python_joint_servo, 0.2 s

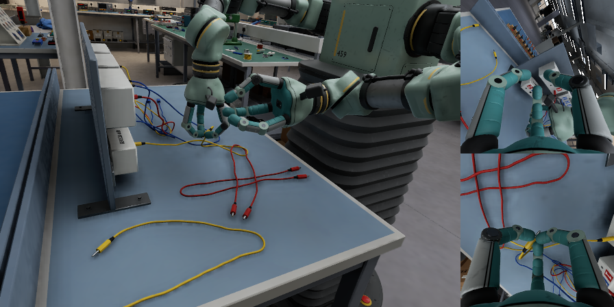R joints 99 4 -115 73 -98 82 -97, 553 12 89, 1 0 -100, 74 -68 1, 3, tips 0 -13 132, 4 4 131, -8 6 131. L joints 87 48 -116 136 11 -99 -43, 561 175 216, 98 -14 -10, 10 -1 99, 25, tips 0 21 147, 18 -10 146, -18 -10 146. Torso joints 402. Base. Camera 791 623 384, -41 -79 -46, -90 42 8
right.servo_j([1.736, 0.074, -2.002, 1.282, -1.706, 1.439, -1.687])
right.gripper.move(0.003)
right.move_thumb(0.000, -0.013, 0.132)
right.move_index(0.004, 0.004, 0.131)
right.move_middle(-0.008, 0.006, 0.131)
left.servo_j([1.512, 0.835, -2.020, 2.367, 0.197, -1.727, -0.743])
left.gripper.move(0.025)
left.move_thumb(0.000, 0.021, 0.147)
left.move_index(0.018, -0.010, 0.146)
left.move_middle(-0.018, -0.010, 0.146)
torso.move(0.402)
base.move(0.000, 0.000, 0.000)

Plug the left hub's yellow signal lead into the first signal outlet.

right.servo_j([1.839, 0.151, -1.982, 1.404, -1.716, 1.474, -1.443])
right.gripper.move(0.000)
right.move_thumb(0.000, -0.005, 0.127)
right.move_index(-0.001, -0.004, 0.126)
right.move_middle(-0.003, 0.000, 0.126)
left.servo_j([1.394, 0.631, -1.884, 2.360, 0.363, -1.994, -0.725])
